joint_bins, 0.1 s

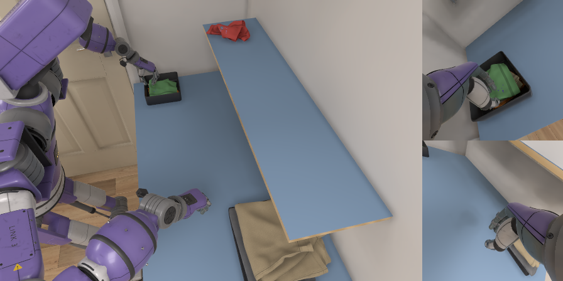R joints 111 80 -109 125 66 -37 27, 421 -236 923, -4 8 -100, 87 49 0, 28, tips 15 25 124, 21 68 125, 4 68 125, -12 69 122. L joints 107 101 -118 93 -81 26 164, 340 546 842, -10 0 -99, -99 2 10, 20, tips 15 -29 124, 21 -64 125, 4 -64 125, -13 -64 122. Torso joints 453. Base. Camera 416 -625 1700, 13 64 -76, 97 -23 -3

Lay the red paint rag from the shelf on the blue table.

128 128 128 128 128 128 128 74 128 128 128 128 128 128 128 128 128 128 128 128 128 131 136 132 124 136 132 55 128 128 128 128 128 128 128 128 128 128 128 128 128 128 128 128
